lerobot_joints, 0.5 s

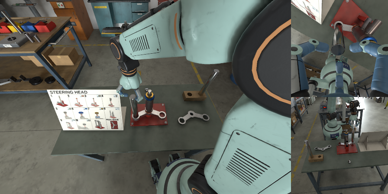R joints -26 5 106 -4 61 124, 372 175 307, -1 0 -100, -12 -99 0, 48, tips 0 -32 133, 27 16 133, -28 16 133. Torso joints 255. Base. Camera 45 193 734, 57 -14 -81, -24 -97 0
{"j1.pos": -25.6, "j2.pos": 5.2, "j3.pos": 106.2, "j4.pos": -4.2, "j5.pos": 61.3, "j6.pos": 124.1, "grip.pos": 34, "thumb_x.pos": 0.0, "thumb_y.pos": -32.3, "thumb_z.pos": 132.8, "index_x.pos": 27.3, "index_y.pos": 15.7, "index_z.pos": 132.7, "middle_x.pos": -28.1, "middle_y.pos": 16.0, "middle_z.pos": 132.6, "t1.pos": 255.4, "forward.pos": 0.0, "left.pos": 0.0, "turn_left.pos": 0.0}

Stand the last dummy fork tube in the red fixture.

{"j1.pos": -10.9, "j2.pos": -0.5, "j3.pos": 103.7, "j4.pos": -1.8, "j5.pos": 68.8, "j6.pos": 108.6, "grip.pos": 34, "thumb_x.pos": 0.0, "thumb_y.pos": -32.6, "thumb_z.pos": 132.6, "index_x.pos": 27.8, "index_y.pos": 16.5, "index_z.pos": 132.0, "middle_x.pos": -28.0, "middle_y.pos": 15.9, "middle_z.pos": 132.6, "t1.pos": 255.4, "forward.pos": -0.1, "left.pos": 0.2, "turn_left.pos": 0.0}
